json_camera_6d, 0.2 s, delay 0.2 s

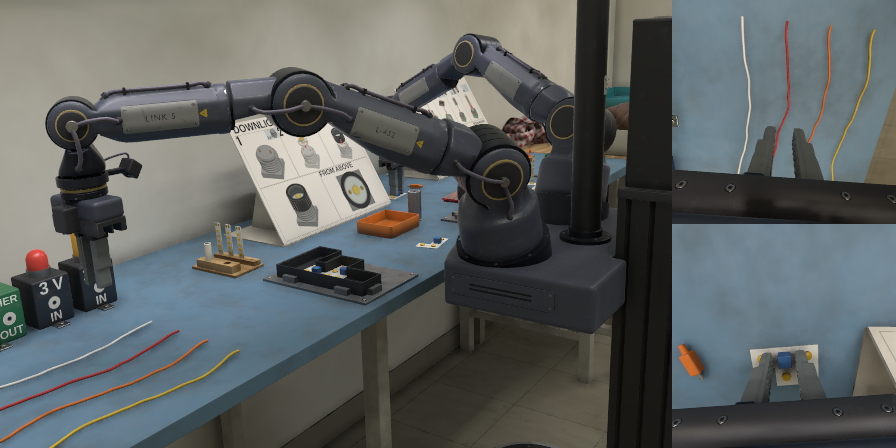R 167 -93 2026, 6 96 27, -54 26 -80, 24. L -343 77 1066, 6 96 27, 78 12 -61, 18. Base. Camera 486, -6 -96 -27
{"right": {"position": [0.167, -0.093, 2.026], "rotation": [0.842, 0.099, -0.530, -0.536, 0.259, -0.803], "gripper": 0.024}, "left": {"position": [-0.343, 0.077, 1.066], "rotation": [0.622, -0.247, 0.743, 0.780, 0.121, -0.613], "gripper": 0.018}, "base": [0.000, 0.000, 0.000]}

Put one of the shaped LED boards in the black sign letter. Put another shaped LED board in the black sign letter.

{"right": {"position": [0.168, -0.093, 2.026], "rotation": [0.842, 0.102, -0.530, -0.536, 0.262, -0.802], "gripper": 0.007}, "left": {"position": [-0.343, 0.077, 1.066], "rotation": [0.622, -0.247, 0.743, 0.780, 0.121, -0.613], "gripper": 0.018}, "base": [0.000, 0.000, 0.000]}
